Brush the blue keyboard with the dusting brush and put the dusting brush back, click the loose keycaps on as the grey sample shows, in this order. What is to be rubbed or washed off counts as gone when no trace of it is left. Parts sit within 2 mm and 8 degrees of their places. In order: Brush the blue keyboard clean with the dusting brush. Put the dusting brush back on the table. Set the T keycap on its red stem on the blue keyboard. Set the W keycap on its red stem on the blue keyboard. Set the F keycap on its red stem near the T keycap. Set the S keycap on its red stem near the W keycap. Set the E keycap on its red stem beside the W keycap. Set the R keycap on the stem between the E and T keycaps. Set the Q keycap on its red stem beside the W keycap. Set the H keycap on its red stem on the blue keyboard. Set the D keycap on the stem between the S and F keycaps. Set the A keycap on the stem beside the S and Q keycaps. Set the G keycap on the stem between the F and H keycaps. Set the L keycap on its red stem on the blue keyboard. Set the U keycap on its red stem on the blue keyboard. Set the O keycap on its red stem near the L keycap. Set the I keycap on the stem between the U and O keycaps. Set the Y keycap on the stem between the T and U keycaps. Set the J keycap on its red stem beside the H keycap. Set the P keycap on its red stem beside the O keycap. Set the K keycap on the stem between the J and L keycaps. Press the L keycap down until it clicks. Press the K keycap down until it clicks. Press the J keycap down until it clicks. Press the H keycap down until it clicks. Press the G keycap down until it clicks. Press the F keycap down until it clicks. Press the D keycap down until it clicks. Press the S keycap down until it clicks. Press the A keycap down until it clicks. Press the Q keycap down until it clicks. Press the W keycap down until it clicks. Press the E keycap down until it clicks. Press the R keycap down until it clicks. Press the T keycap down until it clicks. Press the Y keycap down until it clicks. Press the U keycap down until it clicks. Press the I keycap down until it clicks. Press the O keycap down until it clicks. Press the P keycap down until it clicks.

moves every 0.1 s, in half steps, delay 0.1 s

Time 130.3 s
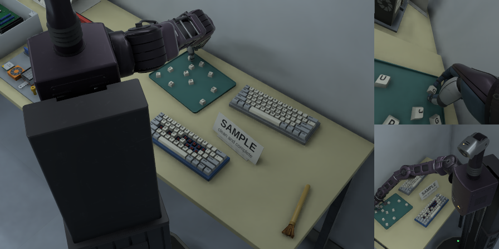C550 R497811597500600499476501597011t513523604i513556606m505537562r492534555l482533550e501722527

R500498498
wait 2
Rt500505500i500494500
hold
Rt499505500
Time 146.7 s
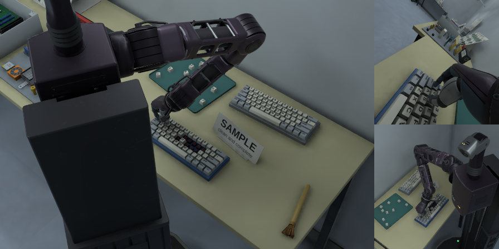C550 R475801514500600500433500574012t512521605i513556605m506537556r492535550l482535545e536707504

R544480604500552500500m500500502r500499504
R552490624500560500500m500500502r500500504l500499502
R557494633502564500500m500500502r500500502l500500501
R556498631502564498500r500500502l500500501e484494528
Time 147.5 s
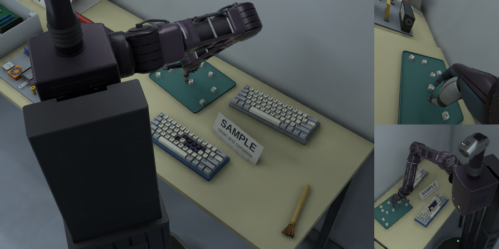C550 R495798559499600499503501600011t512522605i513556605m506537561r492534556l482533549e533703510

R554504628500564498500
R546510610500554498500
R536518587502542498500
R523518554502526498500
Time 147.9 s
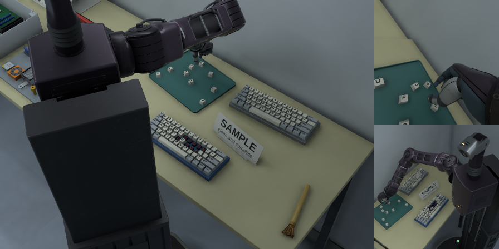C550 R506800585499600499545501589011t512522605i513556605m506537562r492534556l482533550e520708522

R510516525502514498500
hold
hold
hold
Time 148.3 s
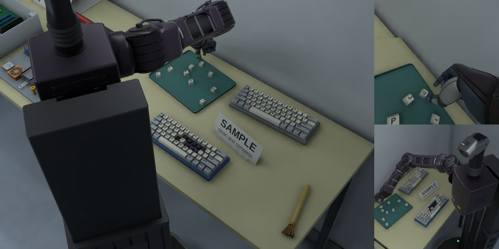C550 R508802588499600500550501586011t512522605i513556605m506537562r492534556l482533550e516711524

R498500498
Re495496507
hold
hold
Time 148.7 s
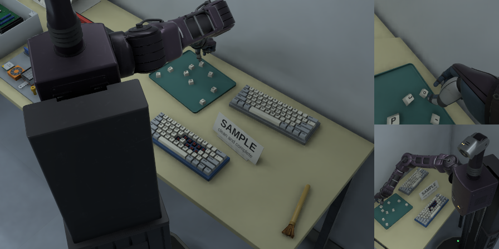C550 R508802588500600500550500587011t512522605i513556605m506537562r492534556l482533550e516711524

R496512496500498500500
R494524497
R494534497500496500500
R496536498
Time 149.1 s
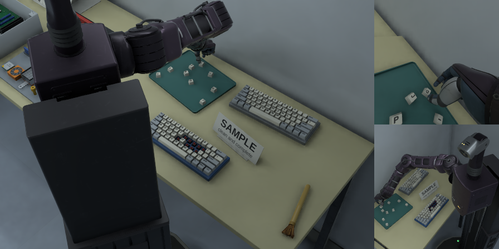C550 R507806588500600500549500587011t512522605i513556605m506537562r492534556l482533550e514712524

R496530498
R498520498
hold
R500502498
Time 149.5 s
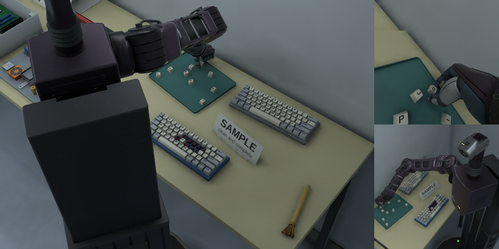C550 R507811588500600500548501588011t512522605i513556605m506537562r492534556l482533550e511717525

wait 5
R498496496
hold
hold
hold
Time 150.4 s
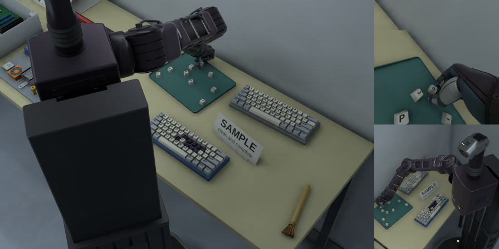C550 R507811588500600500548500588011t512522605i513556605m506537562r492534556l482533550e511717525

Rt500505500i500495500
hold
Rt500505500i500495500
Rt500505499i500495499r500500499l501500499
Rt501508498i501492498m500500497r500500497l501500498
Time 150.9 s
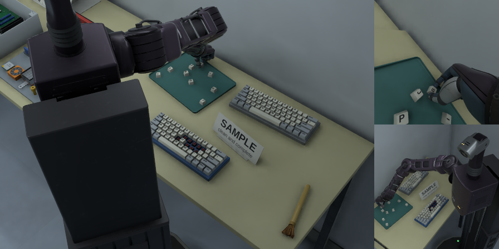C550 R507811588500600500548500588005t513526605i513552606m506537562r492534556l482533550e511717525

R500492498
R500484498500498500500t501508498i502492498l500500498
R497470494500492500500m500500497r500500498l500500498
R495460484500482500500i501493498r500500498l500500498
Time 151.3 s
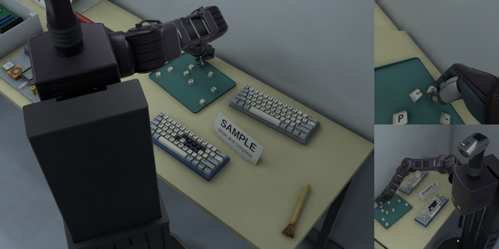C550 R507809588500600500548500588004t513527605i514550606m506537559r492534553l482533548e513715524

R493452469500460498500t500506498i500494498m500500497r500500498l500500498
R490452453500438500500t501505499i500496499m500500499r500501498l500501499
R488458439500418500500t500504499i500497499r499501499
R486470431500408500500t500503499m500500502r499501501l500500501
